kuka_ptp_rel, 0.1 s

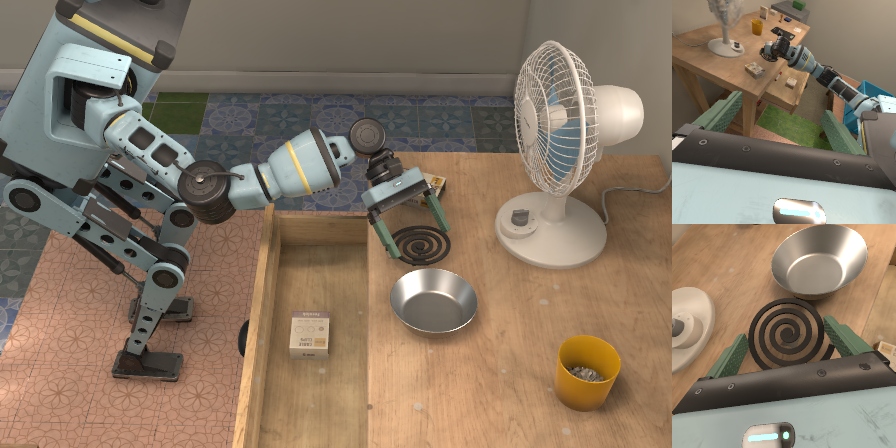R joints 109 45 -58 69 -155 86 68, 722 -527 928, 48 -61 -63, -81 -59 -4, 105. L joints 117 34 -29 106 -75 77 4, 480 83 1203, 21 -90 -37, -97 -25 6, 110. Torso joints 296. Camera 611 -1694 2017, -3 74 -67, 100 3 -1

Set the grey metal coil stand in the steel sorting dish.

R: PTP_REL {A1 0.89, A2 0.13, A3 -0.59, A4 -0.09, A5 0.53, A6 0.22, A7 -0.18}
R: GRIP(102.2)
